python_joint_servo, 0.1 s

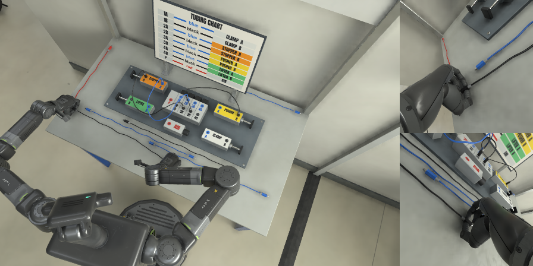R joints 87 28 -103 128 41 -101 113, 389 -89 815, -1 -8 -100, 97 -22 1, 2, tips 18 34 106, 19 59 107, 7 44 67, -9 40 60, -21 40 54. L joints 78 75 -86 83 84 -40 -3, 538 491 816, 2 8 -100, -98 20 0, 2, tips 17 -34 106, 19 -58 108, 7 -44 67, -9 -40 59, -21 -40 54. Torso joints 234. Base. Camera 114 -304 2094, 35 9 -93, 27 -96 0
right.servo_j([1.522, 0.490, -1.805, 2.242, 0.721, -1.770, 1.975])
right.gripper.move(0.002)
right.move_thumb(0.018, 0.034, 0.106)
right.move_index(0.019, 0.059, 0.107)
right.move_middle(0.007, 0.044, 0.067)
right.move_ring(-0.009, 0.040, 0.060)
right.move_little(-0.021, 0.040, 0.054)
left.servo_j([1.366, 1.301, -1.493, 1.449, 1.458, -0.697, -0.049])
left.gripper.move(0.002)
left.move_thumb(0.017, -0.034, 0.106)
left.move_index(0.019, -0.058, 0.108)
left.move_middle(0.007, -0.044, 0.067)
left.move_ring(-0.009, -0.040, 0.059)
left.move_little(-0.021, -0.040, 0.054)
torso.move(0.234)
base.move(0.000, 0.000, 0.000)

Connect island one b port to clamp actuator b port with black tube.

right.servo_j([1.560, 0.425, -1.826, 2.188, 0.812, -1.813, 1.944])
right.gripper.move(0.000)
right.move_thumb(0.018, 0.036, 0.104)
right.move_index(0.019, 0.057, 0.106)
right.move_middle(0.007, 0.044, 0.065)
right.move_ring(-0.010, 0.041, 0.058)
left.servo_j([1.382, 1.298, -1.514, 1.504, 1.278, -0.726, 0.068])
left.gripper.move(0.001)
left.move_thumb(0.017, -0.036, 0.105)
left.move_index(0.019, -0.054, 0.106)
left.move_middle(0.007, -0.044, 0.065)
left.move_ring(-0.010, -0.041, 0.058)
left.move_little(-0.021, -0.041, 0.053)
